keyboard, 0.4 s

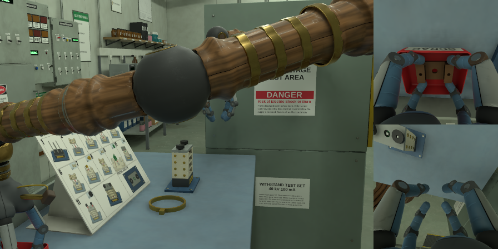R 112 215 1438, 1 100 0, 64 0 77, 50, tips 0 -35 179, 34 0 178, 0 35 179, -35 0 179. L -379 406 742, 1 100 0, 61 0 -80, 77, tips 0 49 179, 49 1 178, -1 -48 178, -50 0 179. Camera 1274, 0 17 99, 100 2 0

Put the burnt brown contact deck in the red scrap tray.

R> x1 L> r17 z10 thumb 0 6 0 index 6 0 0 middle 0 -7 0 ring -6 0 1
